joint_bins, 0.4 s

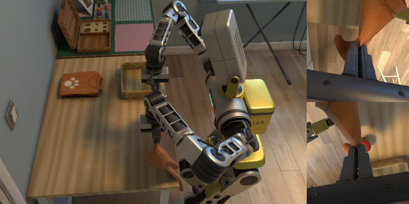R joints 138 34 -110 113 -49 85 -17, 333 -106 273, -3 0 -100, 100 -5 -3, 4. L joints 135 42 -109 113 -53 90 -28, 347 154 272, -4 0 -100, -100 5 4, 3. Torso joints 378. Base. Camera 416 918 1271, -5 -69 -72, -100 7 0

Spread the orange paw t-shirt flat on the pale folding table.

113 125 118 120 108 116 122 0 114 120 116 116 109 111 116 0 128 128 128 128
